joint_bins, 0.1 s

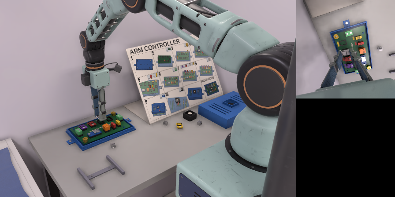R joints -6 66 -7 61 8 53 89, 673 32 57, 0 0 -100, -100 0 0, 29. Torso joints 408. Base. Camera -210 449 598, 72 -52 -45, -59 -81 -1

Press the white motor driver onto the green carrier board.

128 128 128 128 128 128 128 1 128 128 128 128
